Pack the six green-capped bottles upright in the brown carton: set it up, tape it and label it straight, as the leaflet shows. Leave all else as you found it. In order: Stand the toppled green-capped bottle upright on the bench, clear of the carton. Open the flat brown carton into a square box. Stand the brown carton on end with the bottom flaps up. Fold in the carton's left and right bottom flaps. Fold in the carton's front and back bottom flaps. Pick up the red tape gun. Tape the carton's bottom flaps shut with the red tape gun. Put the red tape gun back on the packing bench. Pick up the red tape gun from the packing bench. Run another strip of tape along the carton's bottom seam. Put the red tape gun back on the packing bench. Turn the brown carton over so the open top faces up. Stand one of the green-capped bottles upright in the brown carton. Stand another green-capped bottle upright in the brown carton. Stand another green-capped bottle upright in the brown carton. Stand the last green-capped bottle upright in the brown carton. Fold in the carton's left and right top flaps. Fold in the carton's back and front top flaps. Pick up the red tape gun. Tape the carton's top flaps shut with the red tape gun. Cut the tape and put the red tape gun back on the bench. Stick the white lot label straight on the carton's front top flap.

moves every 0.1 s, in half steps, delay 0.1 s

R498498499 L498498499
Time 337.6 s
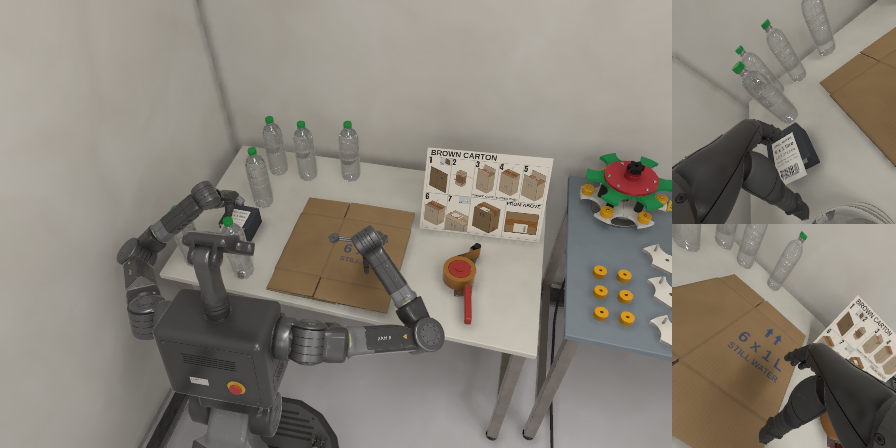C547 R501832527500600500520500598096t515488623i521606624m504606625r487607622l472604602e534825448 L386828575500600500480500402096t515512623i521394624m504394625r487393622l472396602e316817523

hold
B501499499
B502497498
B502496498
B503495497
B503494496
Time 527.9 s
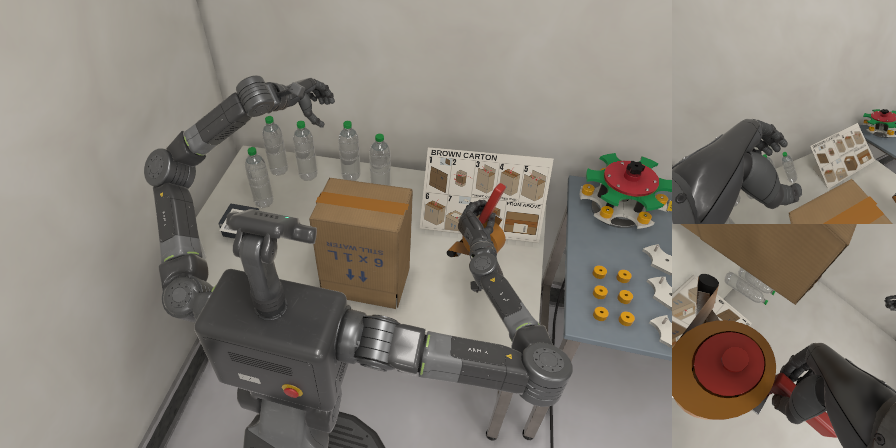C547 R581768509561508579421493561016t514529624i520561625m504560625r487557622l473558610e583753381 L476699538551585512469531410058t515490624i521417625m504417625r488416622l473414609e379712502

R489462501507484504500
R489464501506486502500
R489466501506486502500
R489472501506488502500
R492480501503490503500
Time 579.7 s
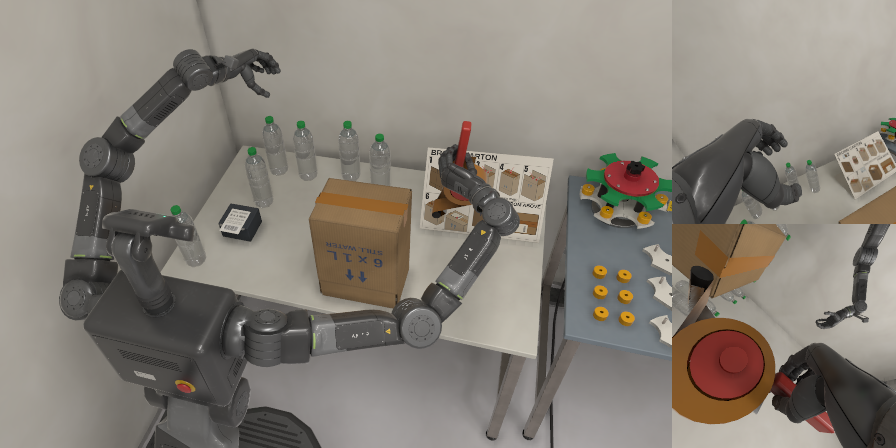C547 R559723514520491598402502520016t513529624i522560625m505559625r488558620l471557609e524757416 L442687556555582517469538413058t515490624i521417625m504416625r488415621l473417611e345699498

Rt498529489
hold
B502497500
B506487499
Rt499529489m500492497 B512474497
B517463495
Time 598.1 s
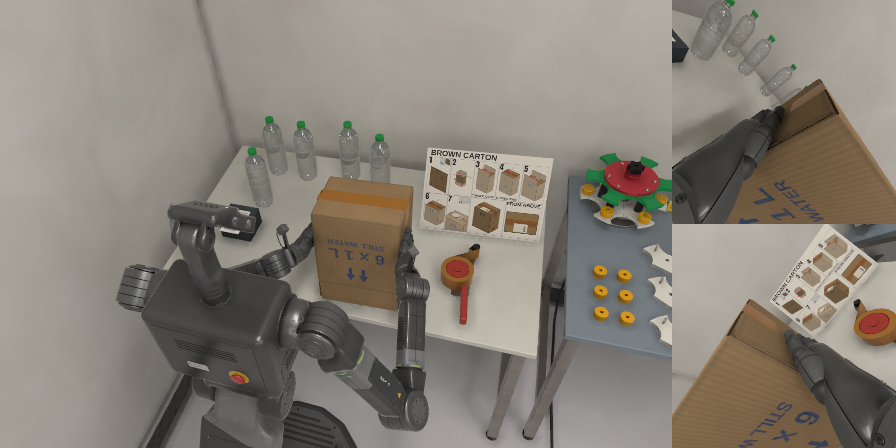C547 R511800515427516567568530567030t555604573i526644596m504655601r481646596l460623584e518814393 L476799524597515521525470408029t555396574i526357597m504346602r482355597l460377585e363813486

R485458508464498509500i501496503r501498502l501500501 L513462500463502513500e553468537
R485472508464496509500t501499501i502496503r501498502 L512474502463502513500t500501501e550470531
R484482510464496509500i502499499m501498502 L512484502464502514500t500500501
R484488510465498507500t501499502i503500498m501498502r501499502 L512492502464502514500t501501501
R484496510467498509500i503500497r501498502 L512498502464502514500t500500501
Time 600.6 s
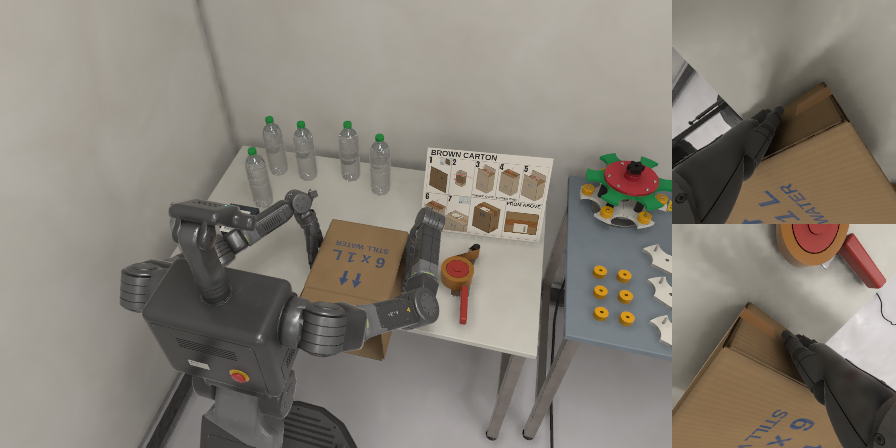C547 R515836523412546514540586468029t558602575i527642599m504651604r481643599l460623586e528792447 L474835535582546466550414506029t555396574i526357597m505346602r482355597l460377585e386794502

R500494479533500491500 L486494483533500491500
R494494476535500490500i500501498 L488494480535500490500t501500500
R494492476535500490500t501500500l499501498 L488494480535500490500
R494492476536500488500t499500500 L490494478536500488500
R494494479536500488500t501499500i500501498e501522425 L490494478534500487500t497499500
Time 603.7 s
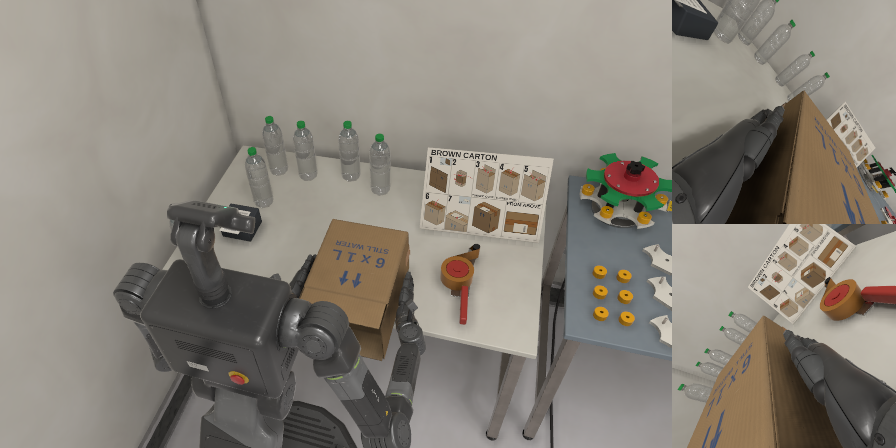C547 R511839501428512568569522569028t555604574i526641600m505653602r482645597l460624585e506816378 L466839514597511520522479405029t555396574i526357597m505346602r482355597l460377585e356827446

hold
hold
R487498502500502500500 L511498499500502500500
R476498503 L525498495500504500500
R468500507500502500500 L532498493
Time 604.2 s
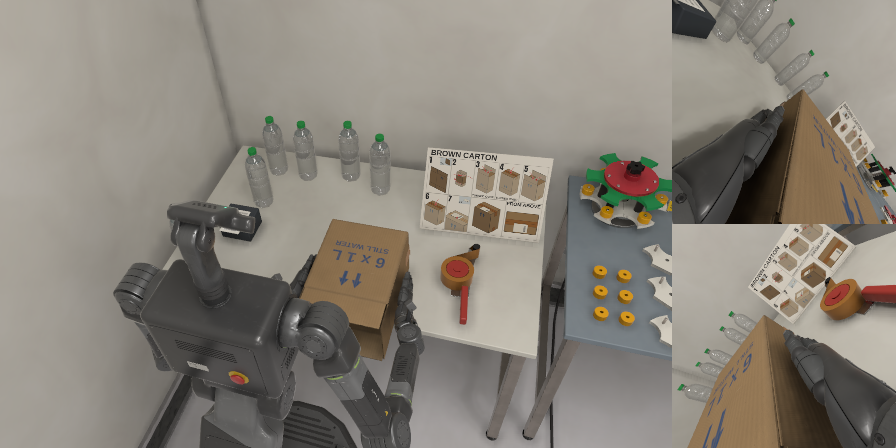C547 R509839501428512569569522569028t555604574i526641600m505653602r482645597l460624585e506816378 L468839514598511519521479405029t555396574i526357597m505346602r482355597l460377585e357827446

R470498511 L529498496
R481484513493500502500i500501499 L520484501493500502500t499500500e508498528
R484470513486498504500t499500500i501501499l500499500e589452499 L513470503489500504500t499500501e495494553
R486464514486498504500i501501498r500499501e581452503 L512464505486502507500
R486462514486498504500i501500499m500500501e528484508 L513462503485502506500
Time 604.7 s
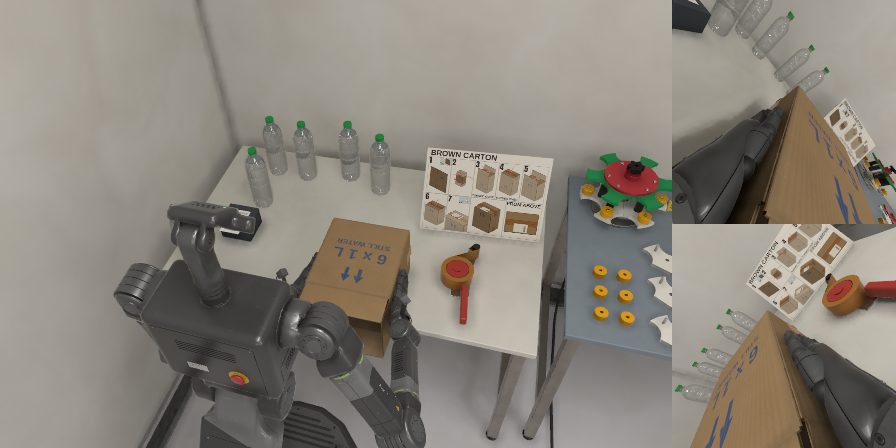C547 R507836503429514569570527566030t554604574i526644597m505654601r482646596l460624585e514812377 L472836514597513518521474406029t554395574i526357597m505346602r482355597l460377585e359827451

R486456517482498506500i500497502 L516454506482500506500
R488440521475500508500t502500501i501500498m500499501r500498502l500499501 L515442510474500509500t501501501e519482574
R491430526468500510500t503499501i501500498m500497503r501498502l500500499 L517434514468502513500t501501502e529474587
R493434530465500510500t502500501i501500497m500496504r501498502l500500499 L519438518466502516500e542472577
R493444530465498510500t502499500m500500499l500500499 L520448520464502514500t501501502e551474564
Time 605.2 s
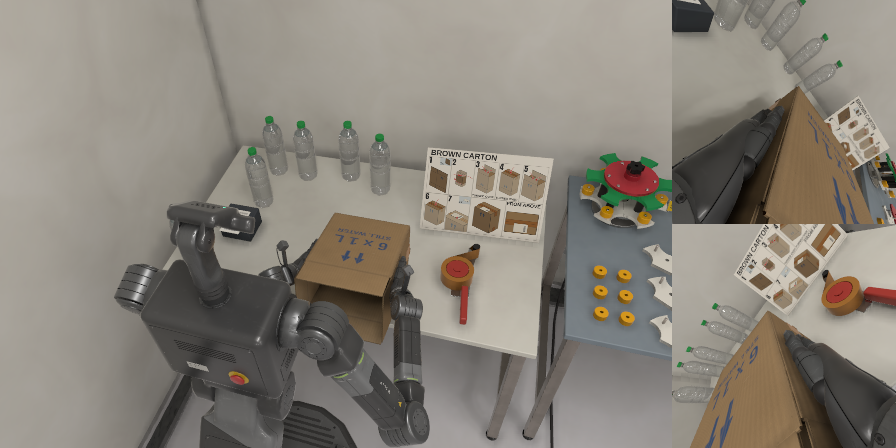C547 R507823507428524565567546558029t555604574i526643598m504653603r482645597l460623585e516812382 L472822518596523514524455414029t555396574i526357597m504346602r482355597l460377585e359823468

R493452530467498511500i501501497l501500499 L520454517466502513500e553474558
R491454532467498511500t498501500i500501500r501498502l501500498 L519458518466502513500t502502501e556470555
R491458532464498512500t495502500m502500499l501501497 L517462517464502514500
R490464531464498512500m502500498l501502496 L516468519464504514500t502501501
R491470532465498510500t499500500m502500498r501498503l501502495 L517472520464504512500t501501501
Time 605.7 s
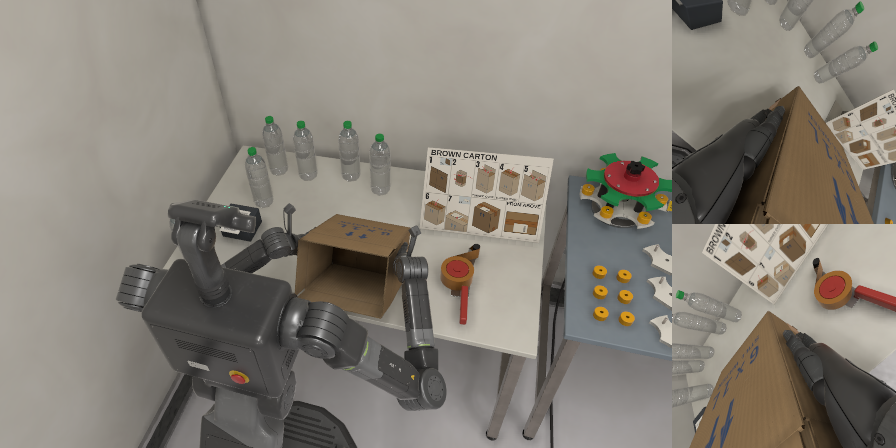C547 R509812514425536555562568540029t554605574i527644596m504653603r483644597l460623585e528808401 L474812525593536505530432433030t556396574i526357597m504346602r482355597l460377585e370816482

R491476532465498510500t504499500l500503495 L517478520466502513500
R493482530465498510500m501499498l499502495 L519482518466502513500e550458543
R493486530465498510500t505498500r499498503l500499502 L519486518466504513500e540448549
R490490531465498510500t504498500l500498503 L517490520466504513500t500501502e531444553
R490494531465498510500m499501501r498498502l500497505 L516494519466502513500e530442549
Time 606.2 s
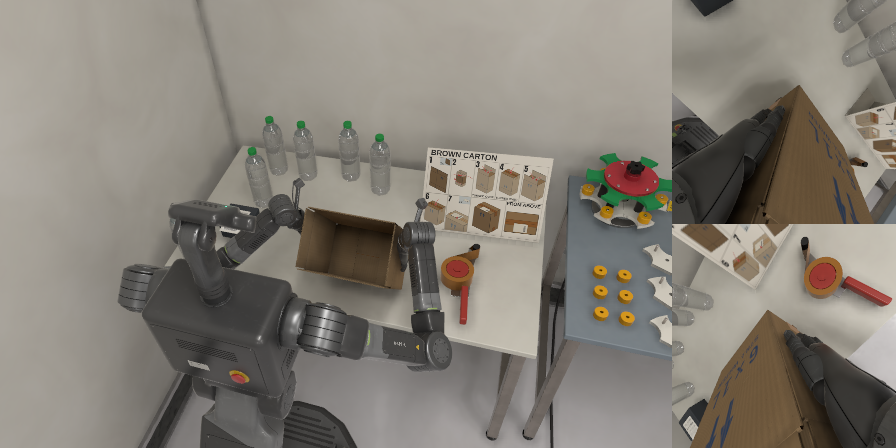C547 R511808521420544542554583515029t554605574i527644596m505653600r484646597l460625581e533800422 L476809532590544491536417457030t556396574i526356596m504346602r482355597l460377585e380806493

R490502531464498509500t504498501m499501501r498497503 L516502519466502513500e529442543
R490506531464498509500t503499501m499500502r498498502l500499501 L516506519464504512500e530442539
R490516531465496510500r498498502l500499502e492462572 L516514519464504512500t499501502e534446531
R490524531465496510500t502499500r498497503e495456569 L517522517467504511500e543450520
R493532530465498510500t501499500r499497503e487456568 L517532517467504511500e549452513
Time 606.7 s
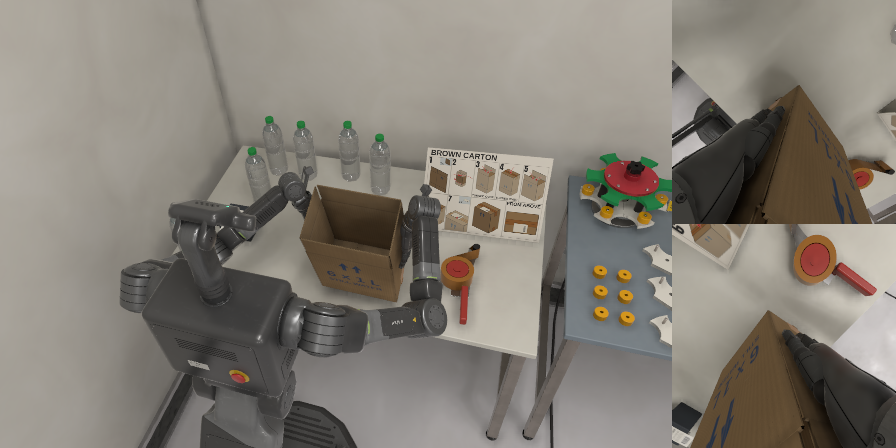C547 R512812527416547527545588488031t557603574i527644596m504654601r482646597l460624584e532792441 L478812539585547477545412486030t556396574i526356596m505346602r482355597l460377585e385793504

R491540526467498509500m500499501r499497503 L515538513467504511500i501500501e552450513
R488542524472498508500 L515538510471502510500t499500501e549448510
R486532520479498506500t501499501r499497503 L513530506479502506500e540452505
R484514510t504499501 L510512498i500501500
R483504504497498500500
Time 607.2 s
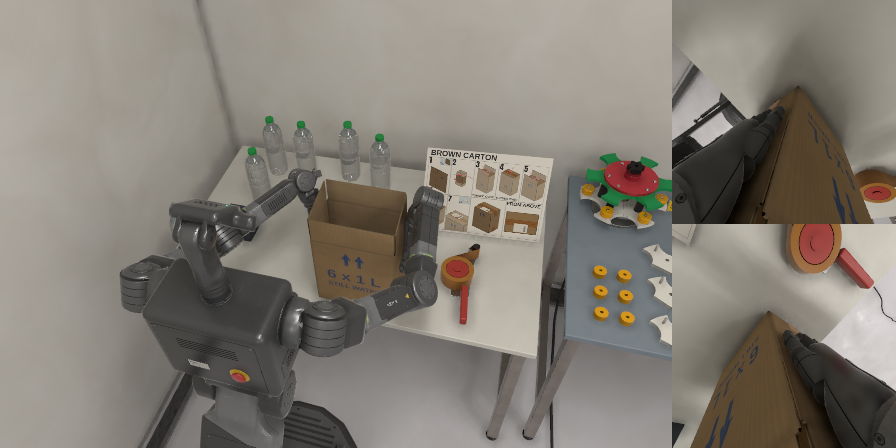C547 R513821533413546515539585466031t556603575i527644596m504654601r481645597l460623585e527784456 L479821544582546465551415508030t556396574i527356597m504346602r482355597l460377585e395781507

Rt501500500r500497504 L510498488i499502502
Rt500499500r501497504 Li500499499
R490500499t497501500r502497503l501499500 L504498493i500499498
R508500494r502497503l501499500 L487496497e486498507
R523488488504498501500l501499500 L470486501501502498500i500499498e463500513
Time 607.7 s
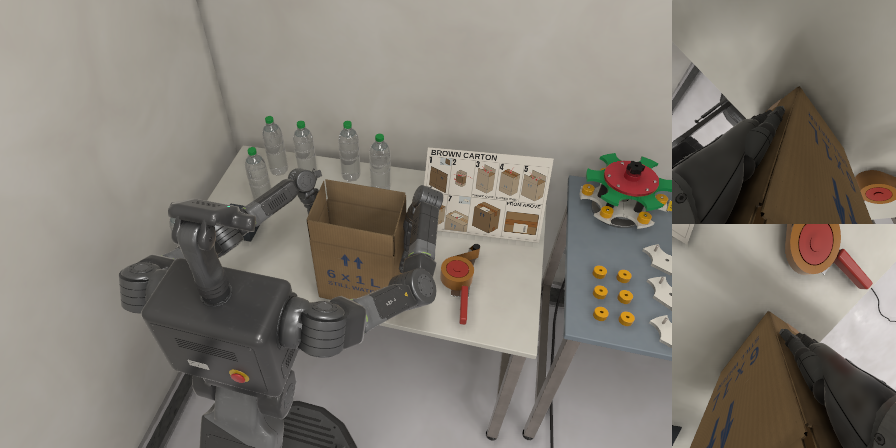C547 R514821532413547514540585465032t560601574i527644596m504653602r481644598l460622586e527783457 L478822544581546465551414507030t556396575i527357598m504346602r482355597l460377585e395780508

R528458482511500499500t497502500r502499501l500502497e532488472 L462458502511502496500i500500499
R524426478519500495500r500502498l499503497e550478453 L461428496518502494500t500500499i500500499
R516402474525500492500r500503497e558468444 L467404490525500492500
R513388475529500490500t501500500e555462444 L471388488529500490500t501500499i500500499e444482520
R511386475531500492500l500501498e548458446 L475386487530500489500i500496495e445464525
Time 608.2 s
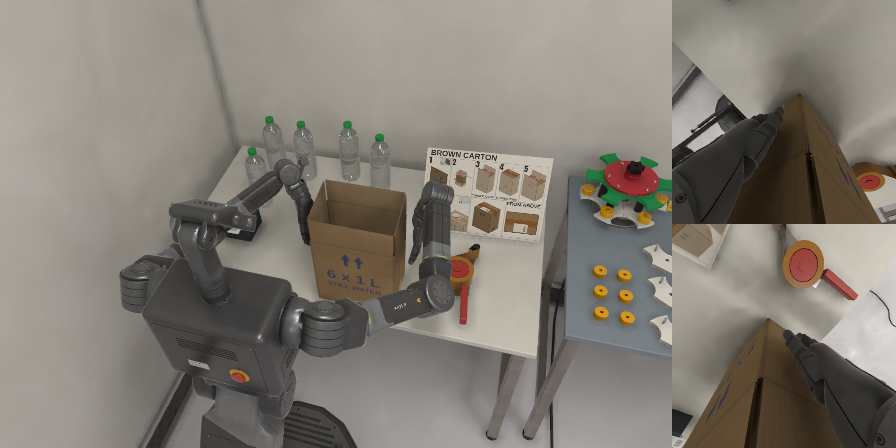C547 R520806528415548521543588479030t557604574i527644596m504653602r483644598l460623585e536779448 L470806543583547471548412494028t555396575i526361602m504346602r482355597l460377585e381781511

R508384475532500490500l500500499e541462451 L478384486532500490500e455458522
R505384475532498490500l500499500e530468458 L479386485532502490500e466462519
R502386476533498491500t498501500 L480386483533502489500
R501384477535500490500 L481386482533500489500
R499384476536500488500 L483384480534500487500
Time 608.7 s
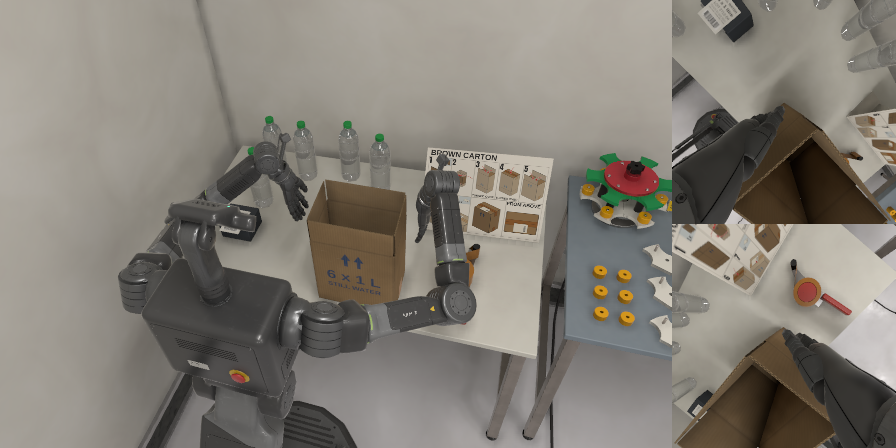C547 R523776522419546535551586505030t557604574i527644596m504653602r483645598l460622585e547770435 L465776540587546485540414467028t556396574i526360601m504346602r482355597l460377585e370772516

R498384475536500488500t501500500 L484386479534502487500
R498388475536498491500 L483388480535500490500
R499386476536498491500t499500500 L481386482536500488500
R500404479529500490500t497501500 L486404483529502490500e494454508
R498446487515500494500t496501500 L491446489516500493500e493470505
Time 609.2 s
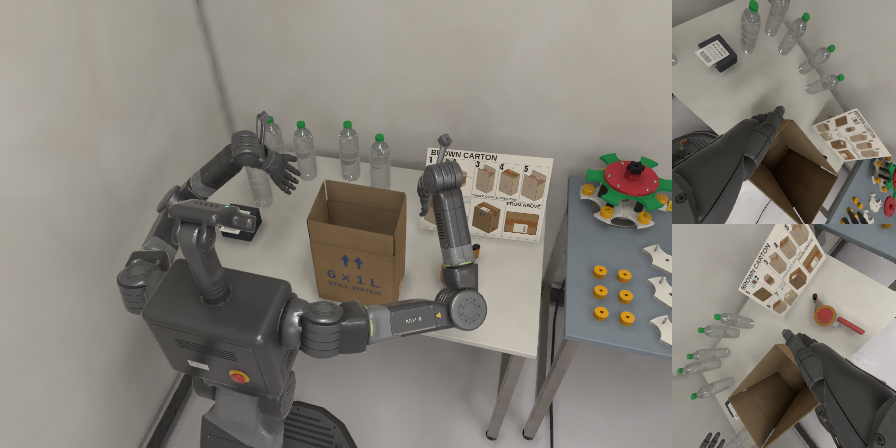C547 R523746517423540549559574532030t557603574i527644596m504653602r483645598l460622585e551763429 L462746535592540499532426441028t556396574i526360601m504346602r482355597l460377585e367760519

R497482497506500500500t496501500 L495482496e496490502
Rt501500500 L496500502500500500500
hold
hold
hold
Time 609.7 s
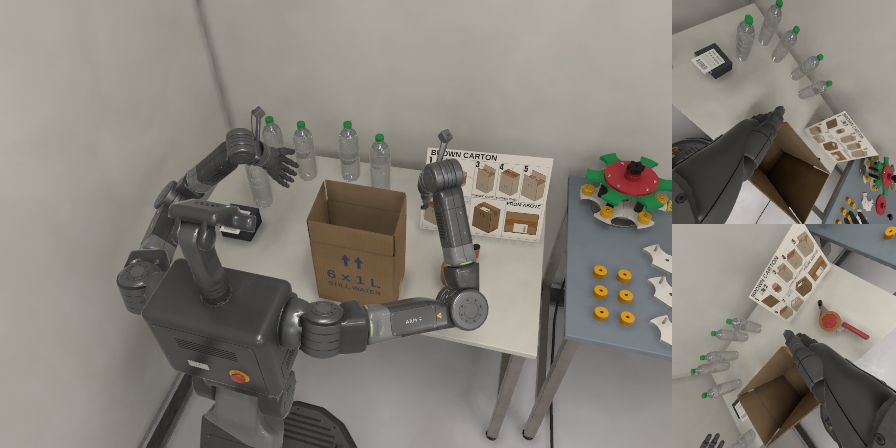C547 R523742516423539551560572535030t556604574i527644596m504653602r483645598l460622585e551761428 L461742535592539501531428438028t556396574i526360601m504346602r482355597l460377585e366756520

hold
R497498497 L497496495
L497496495
hold
hold
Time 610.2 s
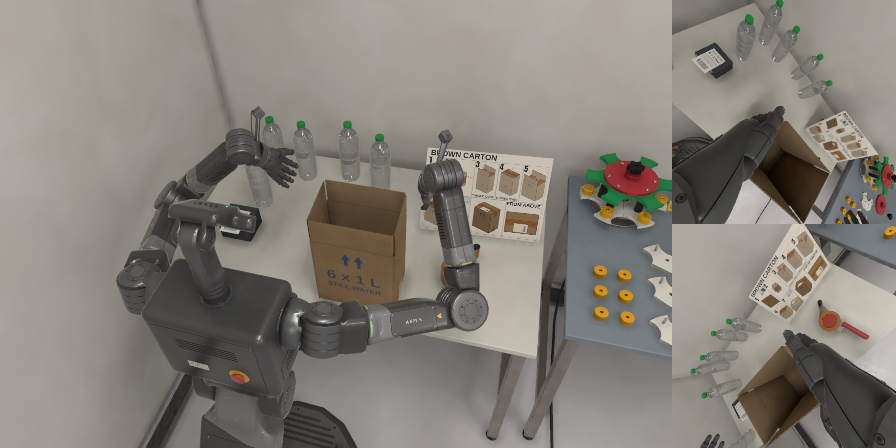C547 R523742516423539551560572535030t556604574i527644596m504653602r483645598l460622585e551761428 L461742534592539501531428438028t556396574i526360601m504346602r482355597l460377585e366756520

L479496516503500484500
L460494535505500470500
L448494543507498464500
L447492541507498464500
L443496536507498464500
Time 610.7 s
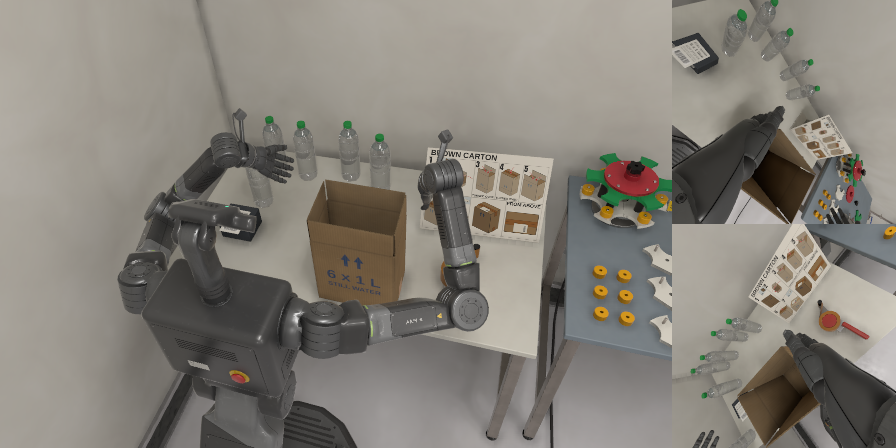C547 R523742516423539551560572535030t556604574i527644596m504653602r483645598l460622585e551761428 L454740542598520503517426435028t556396574i526359601m504346602r482355597l460377585e357764518

L439500532507498464500
L431502529507498464500
L425504523507498464500
L420504514507498464500
L417504506507498464500
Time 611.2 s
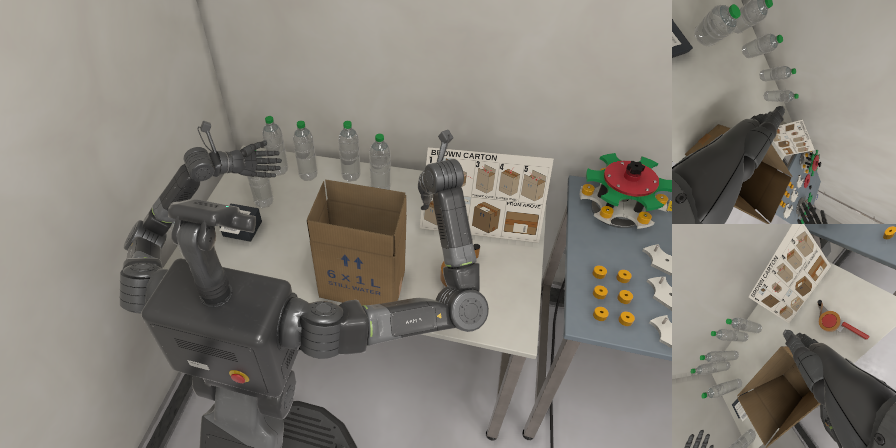C547 R523742516423539551560572535030t556604574i527644596m504653602r483645598l460622585e551761428 L437739549599487505494428431028t556396574i526359601m504346602r482355597l460377585e339781508

L414504496507498464500e427550425
L415506486508500462500e431546418
L417508477508500462500
L419510471505498463500
L422512463505498463500
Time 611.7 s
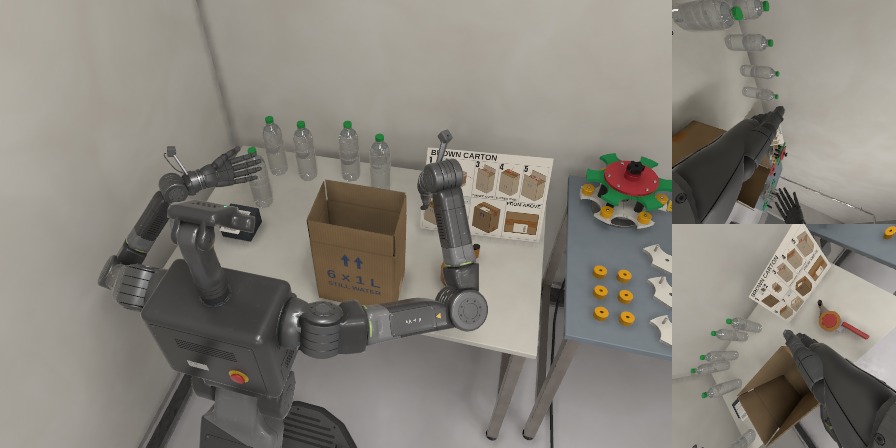C547 R523742516423539551560572535030t556604574i527644596m504653602r483645598l460622585e551761428 L414740546589455503472439426028t556396574i526359601m504346602r482355597l460377585e321794487

L428514455507500464500
L432518450507500464500e512568393
L434524447507498464500e547584385
L438530443508498462500
L445532438508500462500
